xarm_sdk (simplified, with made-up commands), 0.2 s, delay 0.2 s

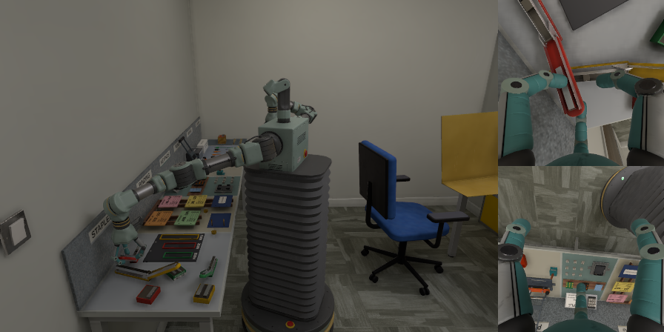R 241 -421 313, 0 0 -100, 0 100 0, 142, tips 0 -82 147, 71 41 147, -71 41 147. L 412 713 76, 3 -6 -100, -89 -46 0, 45, tips 0 32 137, 26 -14 137, -26 -15 137. Base. Camera -468 1457 799, 40 -85 -33, -91 -42 -3
right.set_servo_cartesian([240.8, -421.1, 312.6, -179.9, -0.2, 180.0])
right.set_gripper_position(850)
right.move_thumb(0.0, -81.8, 146.7)
right.move_index(70.7, 40.8, 146.7)
right.move_middle(-70.7, 40.8, 146.7)
left.set_servo_cartesian([412.2, 712.8, 75.5, -179.9, -4.1, -62.6])
left.set_gripper_position(266)
left.move_thumb(0.0, 31.6, 137.3)
left.move_index(26.2, -14.3, 137.5)
left.move_middle(-25.6, -14.5, 137.5)
base.move(0.0, 0.0, 0.0)

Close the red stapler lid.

right.set_servo_cartesian([240.6, -421.4, 312.6, -179.9, -0.2, 180.0])
left.set_servo_cartesian([424.7, 695.1, 105.9, -179.9, -4.0, -62.6])
left.set_gripper_position(236)
left.move_thumb(0.0, 29.0, 133.8)
left.move_index(23.1, -13.4, 133.7)
left.move_middle(-23.2, -13.0, 133.9)
base.move(0.0, -0.1, 0.0)
